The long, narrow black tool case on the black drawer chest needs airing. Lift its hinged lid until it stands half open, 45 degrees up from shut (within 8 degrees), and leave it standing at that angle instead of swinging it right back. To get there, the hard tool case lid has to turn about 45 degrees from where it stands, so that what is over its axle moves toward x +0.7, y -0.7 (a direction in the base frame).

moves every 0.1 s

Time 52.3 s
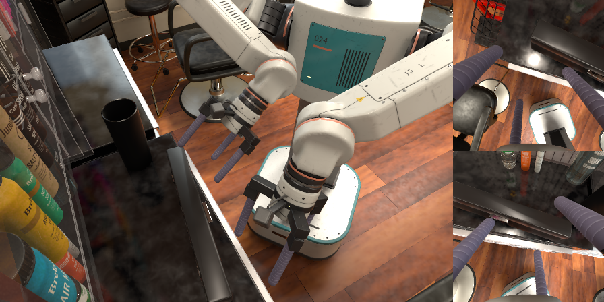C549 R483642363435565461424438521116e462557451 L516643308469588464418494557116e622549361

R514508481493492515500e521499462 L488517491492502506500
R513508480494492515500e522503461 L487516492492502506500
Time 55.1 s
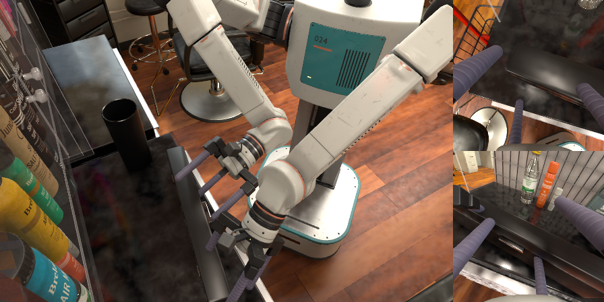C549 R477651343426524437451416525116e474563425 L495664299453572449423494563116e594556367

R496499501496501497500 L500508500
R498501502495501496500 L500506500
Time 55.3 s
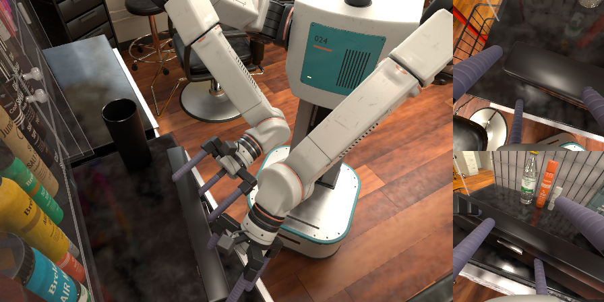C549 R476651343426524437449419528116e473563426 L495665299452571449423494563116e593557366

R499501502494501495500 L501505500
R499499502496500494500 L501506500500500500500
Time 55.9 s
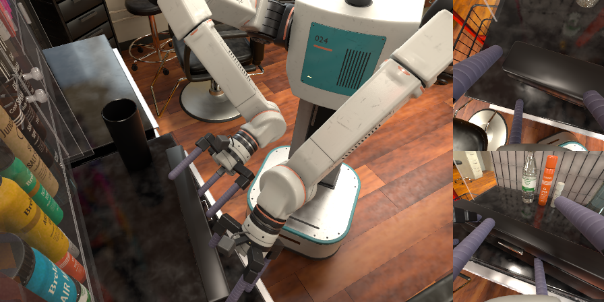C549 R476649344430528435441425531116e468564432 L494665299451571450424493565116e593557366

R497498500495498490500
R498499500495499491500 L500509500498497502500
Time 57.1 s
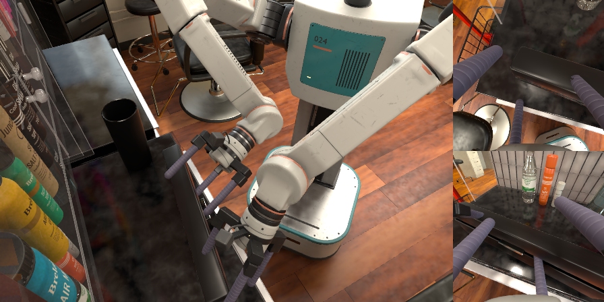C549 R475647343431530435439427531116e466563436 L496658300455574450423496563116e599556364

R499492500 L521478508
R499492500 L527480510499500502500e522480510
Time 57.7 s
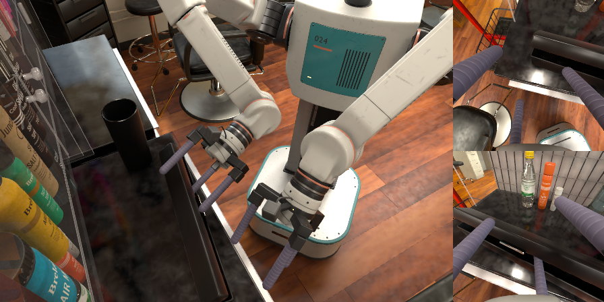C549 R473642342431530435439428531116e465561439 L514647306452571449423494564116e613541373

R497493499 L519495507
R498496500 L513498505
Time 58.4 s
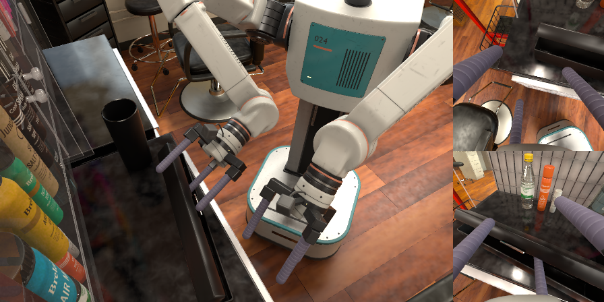C549 R472641342431530434439428531116e465560441 L519647307452572449423494563116e618539374

R503499502
R507500503e500503496
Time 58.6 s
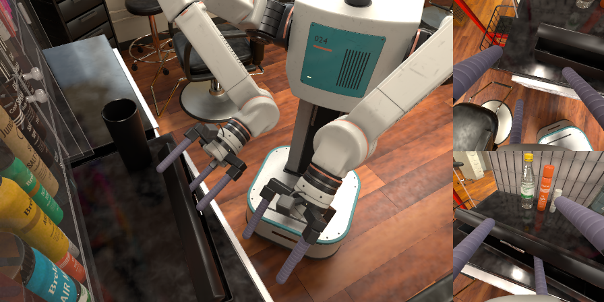C549 R472641342431530434439428531116e465560441 L519647307452572449423494563116e618539374

R514500505
R520499507
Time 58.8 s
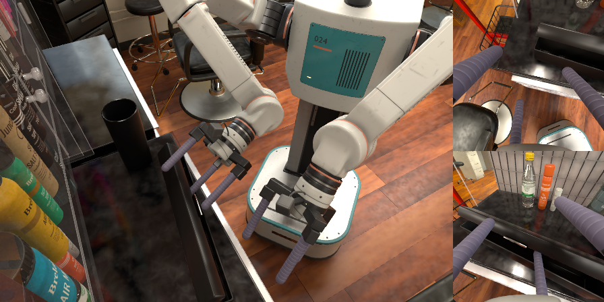C549 R474641343431530435439428531116e465560440 L519647307452572449423494563116e618539375

R526495509
R530492512
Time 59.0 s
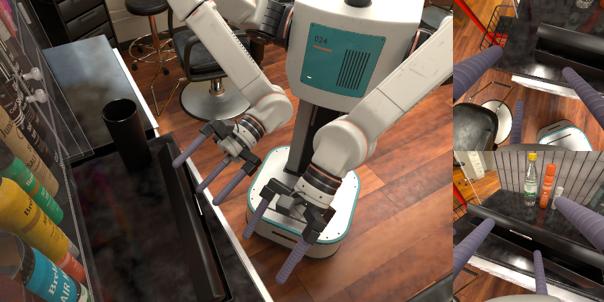C549 R480641345431530434438428531116e469558438 L519647307452572449423494563116e618539375

R530490512
R528491510e517490492
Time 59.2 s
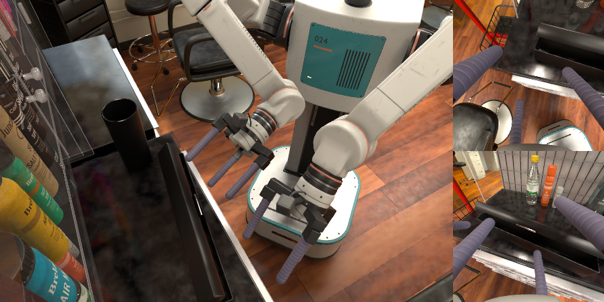C549 R488638348431530434439428531116e473555436 L519647307452572449423494563116e618539375

R521492507e512493494
R513494505
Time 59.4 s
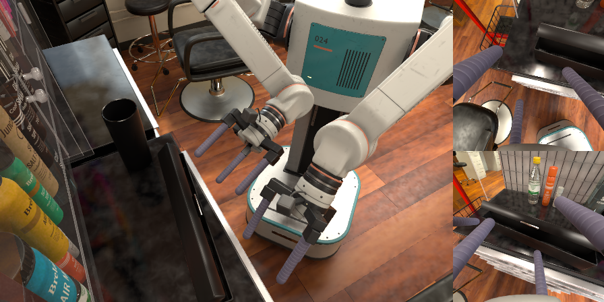C549 R491637349431530434439428531116e476553435 L519647307452572449423494563116e618539375

R507497503
hold
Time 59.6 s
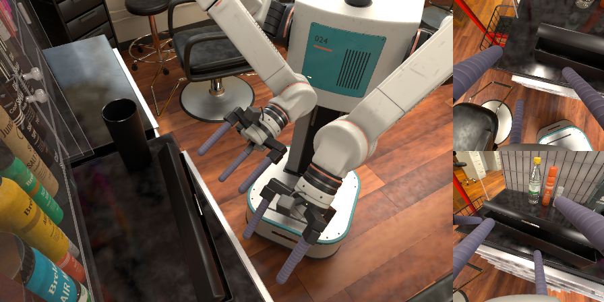C549 R493636349431530435439428531116e478552434 L519647307452572449423494563116e618539374

hold
R500499501
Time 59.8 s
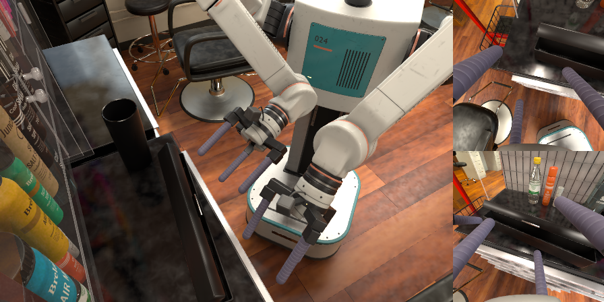C549 R493636349431530435439428531116e478552434 L519647307452572449423494563116e618539374

hold
hold
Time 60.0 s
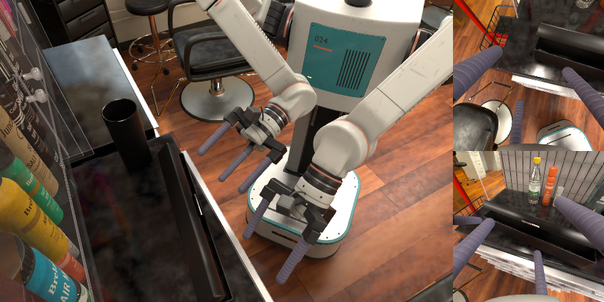C549 R493636349431530435439428531116e478552434 L519647307452572449423494563116e618539374

hold
hold
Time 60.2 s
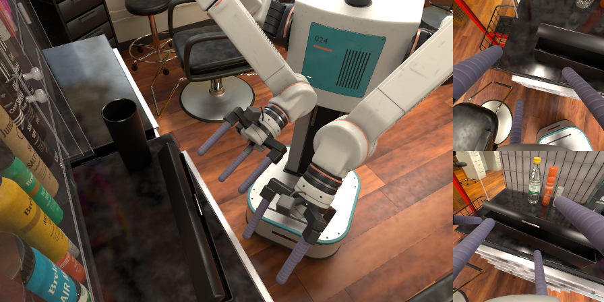C549 R493636349431530435439428531116e478552434 L519647307452572449423494563116e618539374

hold
hold
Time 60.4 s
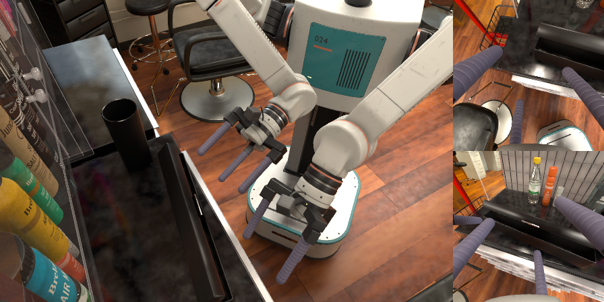C549 R493636349431530435439428531116e478552434 L519647307452572449423494563116e618539374

done
